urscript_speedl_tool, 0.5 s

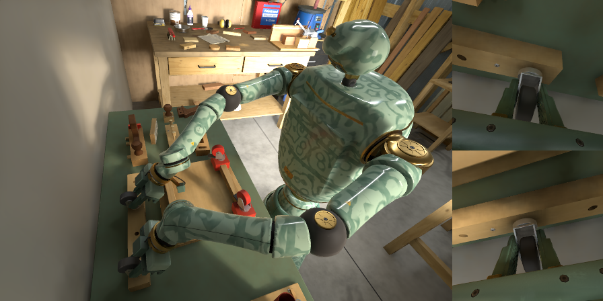R -229 607 390, -63 75 -20, 31 1 -95, 28. L -168 607 199, -56 80 -19, 32 0 -95, 29. Base. Camera 671, 7 68 73, 99 -11 0

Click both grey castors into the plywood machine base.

speedl(in_tool([-0.067, -0.019, -0.096, 0.00, 0.00, 0.00]), a=5) # right
rq_move(255) # right
speedl(in_tool([-0.054, -0.011, -0.105, 0.00, 0.00, 0.00]), a=5) # left
rq_move(255) # left
set_base([0.000, 0.000, 0.000])
